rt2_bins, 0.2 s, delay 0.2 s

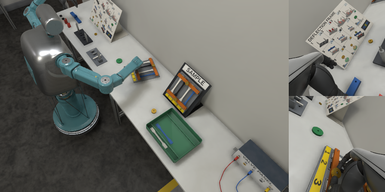R 549 -371 30, -1 -1 -100, 60 80 -2, 11, tips 17 29 106, 18 65 107, 7 45 63. L 428 503 172, 0 0 -100, -94 33 0, 96, tips 15 12 123, 21 -106 124, 4 -106 125. Base. Camera -34 -1287 1281, 32 45 -83, 81 -59 0

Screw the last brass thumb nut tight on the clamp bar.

0 127 128 128 128 128 65 255 128 128 128 128 128 128 128 128 128 128 128 128 128 128 128 0 128 128 128 128 128 128 128 128 128 128 128 128
